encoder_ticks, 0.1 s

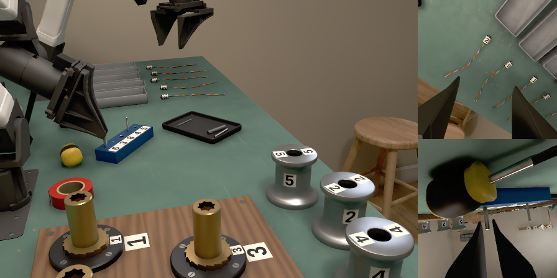R joints 80 -23 150 59 149 94, 203 -191 51, 84 -19 -51, 20 98 -4, 16. L joints 22 27 68 84 90 52, 388 133 134, 2 0 -100, -50 87 -1, 75. Camera 227 -897 329, 22 89 -40, 97 -25 -3
2964,1784,3752,2723,3743,3117,16,2295,2355,2821,3002,3076,2634,75

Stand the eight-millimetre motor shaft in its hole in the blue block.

2955,1782,3752,2713,3738,3095,16,2295,2355,2821,3002,3076,2634,75
